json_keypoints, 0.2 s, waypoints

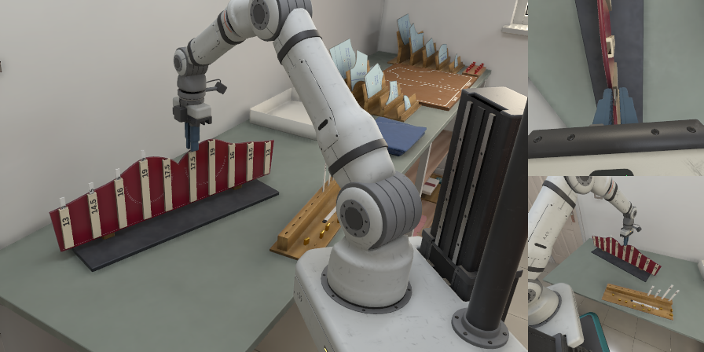R 300 -573 206, 1 0 -100, -45 89 0, 9. Base. Camera 461 682 768, -25 -85 -46, -97 26 4
{"arm": {"points": [299.1, -573.5, 326.1, 306.9, -586.3, 206.1, 293.7, -560.1, 206.0]}, "base": [0.0, 0.0, 0.000]}

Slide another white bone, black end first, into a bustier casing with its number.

{"arm": {"points": [298.9, -574.0, 325.8, 308.3, -590.4, 206.0, 292.0, -558.2, 205.7]}, "base": [0.1, 0.0, 0.000]}
